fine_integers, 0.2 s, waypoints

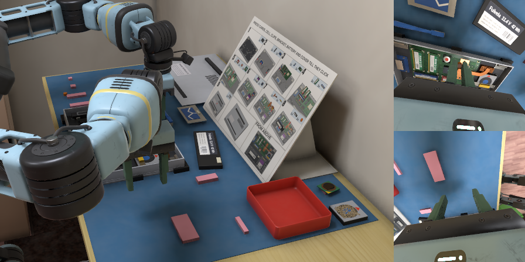R 439 -268 95, 1 0 -100, -100 -1 -1, 60. L 555 40 76, 0 0 -100, 1 -100 0, 11. Base. Camera 229 -1154 734, 29 82 -50, 94 -33 1
43877,-26758,9522,-22353,22026,-127,5994,55455,3964,7624,-31378,-158,-28,1072,0,0,0

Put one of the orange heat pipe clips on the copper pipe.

43905,-26757,9522,-22361,22056,-152,5994,54829,2409,6802,-31406,-168,-15,0,-1,0,0
